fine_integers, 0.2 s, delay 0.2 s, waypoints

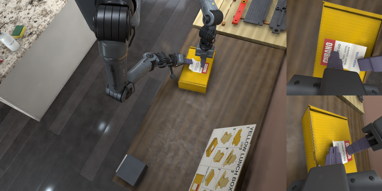R 292 34 909, 74 29 -61, 67 -21 71, 0. L 364 12 906, -8 -25 -96, -96 29 0, 0. Base. Camera 230 -734 2015, -17 45 -88, 98 3 -17
29167,3442,90889,18853,17370,11850,15,36365,1203,90569,17344,-23448,2321,0,0,0,0

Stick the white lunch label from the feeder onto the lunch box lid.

29063,3476,90830,18900,17426,11798,1215,36180,819,89369,17353,-23462,2339,0,7,18,6
